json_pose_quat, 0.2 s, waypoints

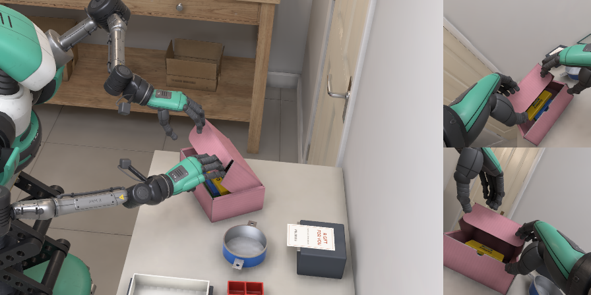R 627 -138 1018, 44 58 -68, 61 37 71, 70, tips 15 5 125, 21 90 126, 4 89 125, -13 90 121, -27 91 108. L 571 -35 1076, 40 3 -91, -91 -7 -40, 54, tips 15 -12 125, 21 -81 125, 4 -82 125, -13 -82 122, -27 -84 109. Base. Camera 725 -1424 2095, -3 79 -61, 99 9 6
{"right": {"position": [0.627, -0.138, 1.018], "rotation": [0.076, 0.404, 0.824, 0.391], "gripper": 0.070, "thumb": [0.015, 0.005, 0.125], "index": [0.021, 0.090, 0.126], "middle": [0.004, 0.089, 0.125], "ring": [-0.013, 0.090, 0.121], "little": [-0.027, 0.091, 0.108]}, "left": {"position": [0.571, -0.035, 1.076], "rotation": [0.151, -0.717, 0.666, -0.141], "gripper": 0.054, "thumb": [0.015, -0.012, 0.125], "index": [0.021, -0.081, 0.125], "middle": [0.004, -0.082, 0.125], "ring": [-0.013, -0.082, 0.122], "little": [-0.027, -0.084, 0.109]}, "base": [0.000, 0.000, 0.000]}

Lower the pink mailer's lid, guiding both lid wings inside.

{"right": {"position": [0.655, -0.129, 1.004], "rotation": [0.031, 0.431, 0.808, 0.400], "gripper": 0.069, "thumb": [0.015, 0.004, 0.124], "middle": [0.003, 0.087, 0.125], "little": [-0.027, 0.091, 0.109]}, "left": {"rotation": [0.150, -0.716, 0.667, -0.141], "little": [-0.027, -0.083, 0.109]}}
